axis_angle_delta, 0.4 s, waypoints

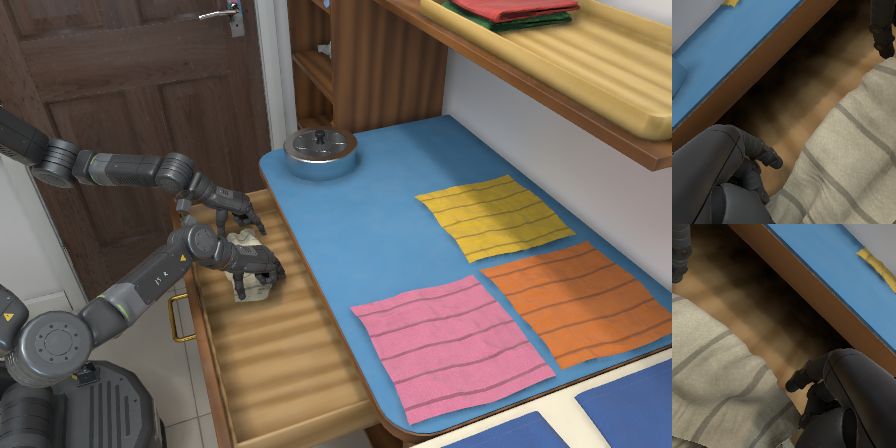R 585 -94 669, 11 2 -99, 98 19 11, 57, tips 15 -2 125, 15 97 126, 6 44 74, -10 40 66, -22 40 59. L 582 92 670, 11 -3 -99, -97 20 -11, 58, tips 15 3 125, 15 -96 126, 6 -44 75, -10 -40 66, -21 -39 60. Base. Camera 476 -942 1470, 25 75 -61, 94 -34 -3

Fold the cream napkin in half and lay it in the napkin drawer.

right position: -0.1 -0.4 0.8; rotation: 0.19 -0.98 0.00 14.1; gripper: 4.8; thumb: 0.0 0.8 0.0; index: 0.0 -0.9 0.0; middle: -0.1 0.0 0.0; ring: 0.0 0.0 0.0; little: 0.0 0.0 0.0
left position: -0.1 0.4 0.8; rotation: -0.18 -0.98 0.00 14.6; gripper: 5.1; thumb: 0.0 -0.5 -0.1; index: 0.0 0.3 0.0; middle: 0.0 0.0 -0.1; ring: 0.0 0.0 0.0; little: 0.0 0.0 0.0
base: -0.1 0.0 0.0
